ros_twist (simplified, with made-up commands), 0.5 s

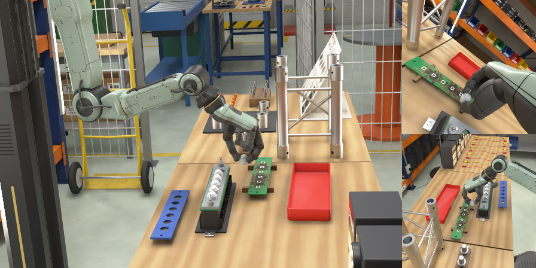R 561 -98 99, 0 0 -100, 100 -6 0, 17, tips 20 38 148, 31 75 150, 8 74 150, -14 50 68. Camera 616 -1909 736, -9 95 -30, 100 8 -6

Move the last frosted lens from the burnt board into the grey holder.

twist: {linear: {x: -0.123, y: -0.057, z: -0.006}, angular: {x: 0.01, y: -0.01, z: 0.02}}
gripper: {position: 0.003}
thumb: {thumb_x: 0.000, thumb_y: 0.000, thumb_z: 0.000}
index: {index_x: 0.000, index_y: 0.000, index_z: 0.000}
middle: {middle_x: 0.000, middle_y: 0.000, middle_z: 0.000}
ring: {ring_x: 0.000, ring_y: 0.000, ring_z: 0.000}
